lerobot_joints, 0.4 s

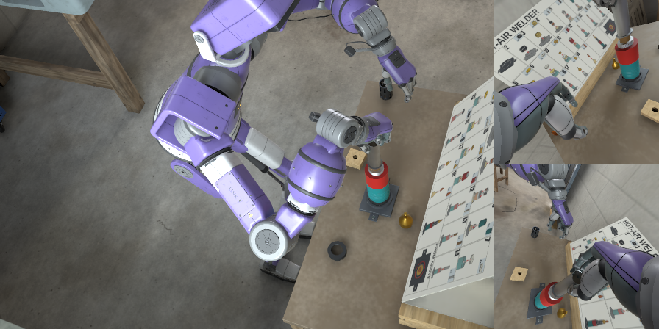R joints 78 36 -39 125 70 -91 8, 433 -53 286, 1 -1 -100, 50 87 0, 22, tips 16 26 124, 25 63 125, 7 63 125, -10 43 55. L joints 44 54 -22 131 52 -77 18, 432 187 182, 0 1 -100, -87 50 0, 29, tips 15 -16 124, 15 -77 125, 6 -44 74, -10 -41 66. Torso joints 433. Base. Camera 709 -817 1527, -38 42 -82, 91 35 -23
{"right_j1.pos": 78.1, "right_j2.pos": 35.9, "right_j3.pos": -39.1, "right_j4.pos": 124.5, "right_j5.pos": 69.7, "right_j6.pos": -90.6, "right_j7.pos": 7.9, "right_grip.pos": 23, "right_thumb_x.pos": 16.0, "right_thumb_y.pos": 26.4, "right_thumb_z.pos": 124.1, "right_index_x.pos": 24.6, "right_index_y.pos": 62.9, "right_index_z.pos": 125.2, "right_middle_x.pos": 6.7, "right_middle_y.pos": 63.2, "right_middle_z.pos": 125.1, "right_ring_x.pos": -10.0, "right_ring_y.pos": 42.8, "right_ring_z.pos": 55.4, "left_j1.pos": 44.3, "left_j2.pos": 54.4, "left_j3.pos": -22.4, "left_j4.pos": 131.3, "left_j5.pos": 51.8, "left_j6.pos": -76.5, "left_j7.pos": 18.0, "left_grip.pos": 30, "left_thumb_x.pos": 15.0, "left_thumb_y.pos": -16.3, "left_thumb_z.pos": 123.9, "left_index_x.pos": 14.9, "left_index_y.pos": -76.9, "left_index_z.pos": 124.8, "left_middle_x.pos": 5.8, "left_middle_y.pos": -43.6, "left_middle_z.pos": 73.9, "left_ring_x.pos": -10.4, "left_ring_y.pos": -40.5, "left_ring_z.pos": 65.8, "t1.pos": 432.8, "forward.pos": 0.0, "left.pos": 0.0, "turn_left.pos": 0.0}

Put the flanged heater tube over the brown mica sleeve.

{"right_j1.pos": 75.4, "right_j2.pos": 36.5, "right_j3.pos": -40.0, "right_j4.pos": 124.9, "right_j5.pos": 67.5, "right_j6.pos": -88.5, "right_j7.pos": 6.8, "right_grip.pos": 7, "right_thumb_x.pos": 19.2, "right_thumb_y.pos": 54.4, "right_thumb_z.pos": 114.1, "right_index_x.pos": 21.9, "right_index_y.pos": 49.0, "right_index_z.pos": 120.2, "right_middle_x.pos": 5.8, "right_middle_y.pos": 49.3, "right_middle_z.pos": 119.1, "right_ring_x.pos": -10.0, "right_ring_y.pos": 42.0, "right_ring_z.pos": 55.9, "left_j1.pos": 44.3, "left_j2.pos": 54.4, "left_j3.pos": -22.4, "left_j4.pos": 131.3, "left_j5.pos": 51.8, "left_j6.pos": -76.5, "left_j7.pos": 18.0, "left_grip.pos": 30, "left_thumb_x.pos": 15.1, "left_thumb_y.pos": -16.4, "left_thumb_z.pos": 124.0, "left_index_x.pos": 14.9, "left_index_y.pos": -76.4, "left_index_z.pos": 124.8, "left_middle_x.pos": 5.7, "left_middle_y.pos": -43.6, "left_middle_z.pos": 74.0, "left_ring_x.pos": -10.4, "left_ring_y.pos": -40.5, "left_ring_z.pos": 65.9, "t1.pos": 432.9, "forward.pos": -0.1, "left.pos": 0.2, "turn_left.pos": 0.0}
